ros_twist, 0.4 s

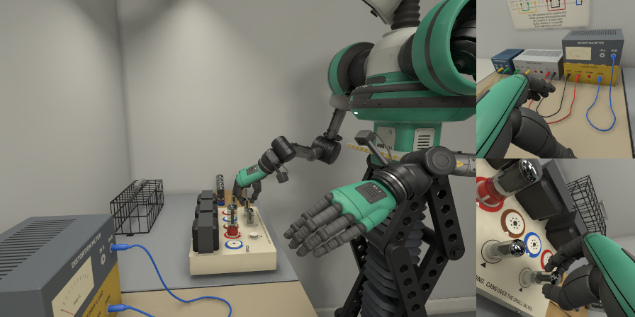R 401 -140 118, -2 -43 -90, 100 -5 0, 14, tips 16 30 125, 25 60 127, 7 58 125, -10 43 56, -22 42 51. L 340 279 201, 50 -32 -81, -78 -57 -25, 96, tips 15 12 123, 21 -106 124, 4 -106 125, -13 -107 122, -28 -104 102. Base. Camera 507 685 411, -9 -98 -18, -100 10 -1

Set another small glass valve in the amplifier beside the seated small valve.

right_twist: {linear: {x: 0.000, y: 0.000, z: -0.013}, angular: {x: -0.01, y: 0.01, z: -0.02}}
right_gripper: {position: 0.000}
right_thumb: {thumb_x: 0.000, thumb_y: 0.000, thumb_z: 0.000}
right_index: {index_x: 0.000, index_y: 0.000, index_z: 0.000}
right_middle: {middle_x: 0.000, middle_y: 0.000, middle_z: 0.000}
right_ring: {ring_x: 0.000, ring_y: 0.000, ring_z: 0.000}
right_little: {little_x: 0.000, little_y: 0.000, little_z: 0.000}
left_twist: {linear: {x: 0.000, y: 0.000, z: 0.000}, angular: {x: 0.00, y: 0.00, z: 0.00}}
left_gripper: {position: 0.096}
left_thumb: {thumb_x: 0.000, thumb_y: 0.000, thumb_z: 0.000}
left_index: {index_x: 0.000, index_y: 0.000, index_z: 0.000}
left_middle: {middle_x: 0.000, middle_y: 0.000, middle_z: 0.000}
left_ring: {ring_x: 0.000, ring_y: 0.000, ring_z: 0.000}
left_little: {little_x: 0.000, little_y: 0.000, little_z: 0.000}
cmd_vel: {linear: {x: 0.000, y: 0.000}, angular: {z: 0.000}}
